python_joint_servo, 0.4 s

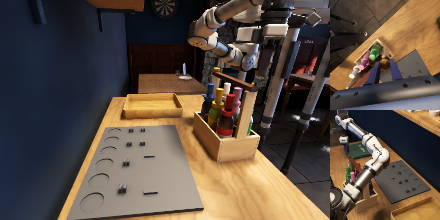R joints -15 110 -71 89 110 -108 -42, 470 446 340, 1 0 -100, 47 88 0, 26. Torso joints 690. Base. Camera 843 896 427, -16 -90 -40, -99 17 2
arm.servo_j([-0.253, 1.918, -1.248, 1.560, 1.925, -1.880, -0.731])
arm.gripper.move(0.026)
torso.move(0.690)
base.move(0.000, 0.000, 0.000)

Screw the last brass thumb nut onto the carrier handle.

arm.servo_j([-0.233, 1.894, -1.257, 1.566, 1.907, -1.877, -0.753])
arm.gripper.move(0.000)
